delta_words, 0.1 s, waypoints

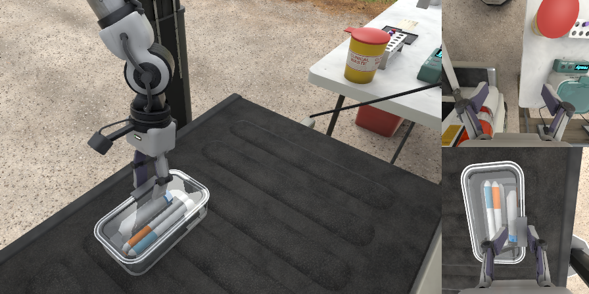R -131 459 407, -10 97 -23, -76 7 64, 45. L 528 296 884, 0 100 0, 64 0 76, 96. Camera 528, 0 67 75, 100 1 0

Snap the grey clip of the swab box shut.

R right 1 down 6 tipaway 1 tipleft 1 close 10 L right 1 down 1 near 1
